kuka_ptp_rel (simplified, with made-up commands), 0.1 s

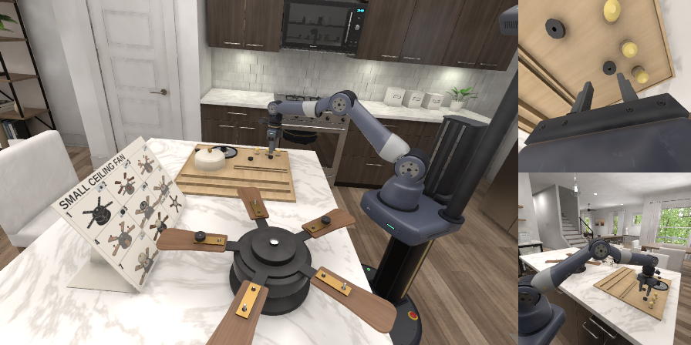R joints 59 65 35 0 81 -19, 393 -549 71, 0 2 -100, -65 -76 -1, 46. Torso joints 560. Base. Camera 992 588 614, -37 -80 -47, -92 39 7

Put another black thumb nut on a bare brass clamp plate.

PTP_REL {A1 0.20, A2 1.17, A3 -0.80, A4 0.00, A5 -0.36, A6 -0.20}
